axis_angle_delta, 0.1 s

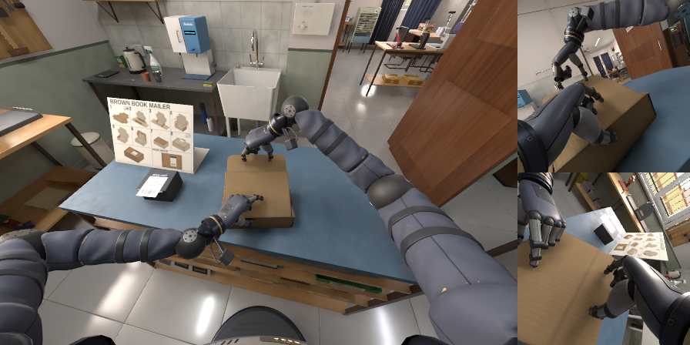R 598 7 178, 19 0 -98, -2 100 0, 50, tips 15 2 124, 15 91 125, 6 44 74, -10 40 66, -21 39 60. L 440 9 89, 39 -57 -73, -68 36 -64, 47, tips 16 -4 125, 15 -90 126, 6 -44 72, -10 -41 64, -21 -40 58. Base. Head 0 46. Camera 130 1 589, 70 0 -72, 0 -100 0

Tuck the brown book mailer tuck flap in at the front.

right position: 1.6 0.0 -3.8; rotation: 0.00 1.00 0.00 3.5; gripper: 5.0; thumb: -0.1 0.0 0.0; index: -0.1 -0.1 0.0; ring: 0.0 0.0 0.0; little: 0.1 0.0 0.0
left position: 0.1 0.0 0.0; rotation: 0.20 0.94 0.29 0.2; gripper: 4.9; thumb: -0.1 0.2 0.0; index: 0.0 0.0 0.0; middle: 0.0 0.0 0.2; ring: 0.0 0.0 0.2; little: 0.0 0.0 0.0
base: 0.0 0.0 0.0
